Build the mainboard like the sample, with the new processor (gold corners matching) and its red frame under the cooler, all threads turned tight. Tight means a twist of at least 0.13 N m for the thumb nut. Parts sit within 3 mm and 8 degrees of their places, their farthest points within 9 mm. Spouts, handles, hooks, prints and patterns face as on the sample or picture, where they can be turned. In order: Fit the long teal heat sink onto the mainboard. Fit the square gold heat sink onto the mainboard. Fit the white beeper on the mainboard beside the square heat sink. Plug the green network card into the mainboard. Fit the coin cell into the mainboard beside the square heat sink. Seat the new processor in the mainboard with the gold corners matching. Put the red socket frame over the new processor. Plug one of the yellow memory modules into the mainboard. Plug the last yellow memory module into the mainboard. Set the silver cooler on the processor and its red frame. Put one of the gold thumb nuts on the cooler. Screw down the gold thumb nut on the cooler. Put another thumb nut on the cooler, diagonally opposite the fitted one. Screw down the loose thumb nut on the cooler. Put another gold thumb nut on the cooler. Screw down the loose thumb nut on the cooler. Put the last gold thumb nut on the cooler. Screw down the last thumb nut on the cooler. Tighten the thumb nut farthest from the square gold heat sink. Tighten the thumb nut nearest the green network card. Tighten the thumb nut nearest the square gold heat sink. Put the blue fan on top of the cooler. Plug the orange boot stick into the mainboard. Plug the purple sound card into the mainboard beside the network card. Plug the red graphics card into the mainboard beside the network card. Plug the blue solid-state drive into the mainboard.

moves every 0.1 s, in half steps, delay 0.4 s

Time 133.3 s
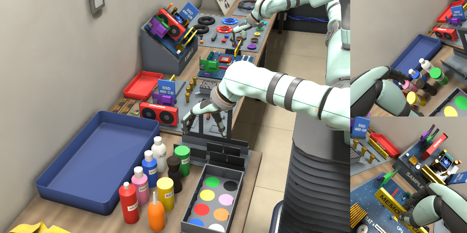C536 R564685632497600492406500534001t513532604i517545605m504546604e659624634 L513654441506600498594494466080t513510603i518411604m503410605e591609388

R504530501
R503512497
hold
hold
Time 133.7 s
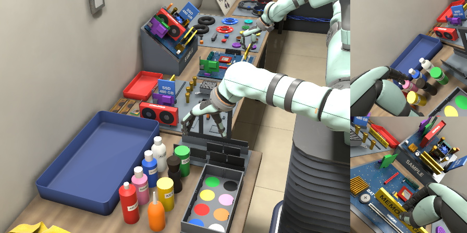C536 R574695639497600491406500534001t513532604i517545605m504546604e661614629 L512655440506600498594494466080t513510603i518411604m503410605e590610388

hold
hold
hold
hold
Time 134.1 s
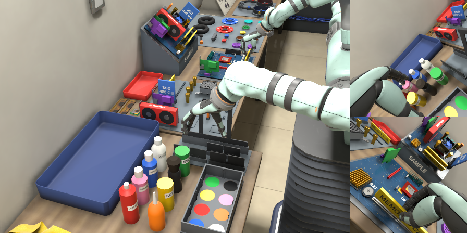C536 R575699639497600491406500534001t513532604i517545605m504546604e661617631 L512654440506600498594494466080t513510603i518411604m503410605e591610388

hold
R501498499
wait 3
R501498501502504507500
R501498499504504514500
